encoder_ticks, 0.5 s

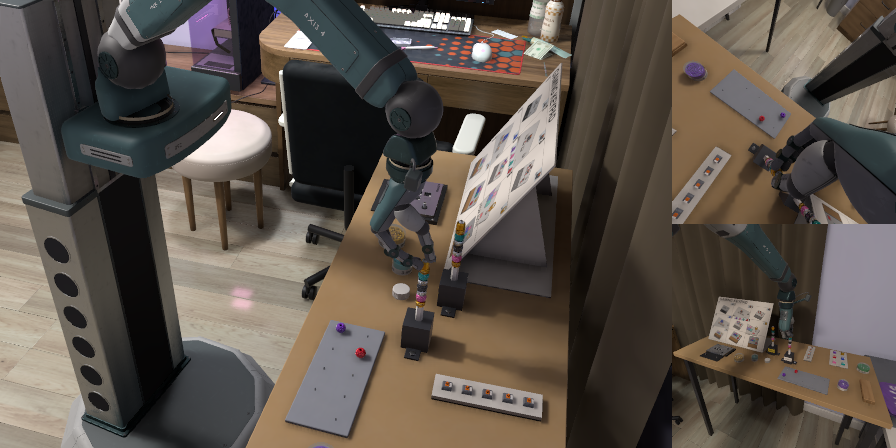R joints 11 41 83 56 168, 647 -125 170, 60 0 -80, -80 -1 -60, 6, tips 9 34 124, 22 50 123, 7 60 125. Torso joints 708. Camera 866 -936 828, -33 74 -58, 91 41 1
2175,2516,2993,2685,3964,6,9,34,124,22,50,123,7,60,125,708

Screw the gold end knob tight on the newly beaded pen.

2174,2517,2994,2680,3962,13,10,32,124,22,55,123,7,62,125,708
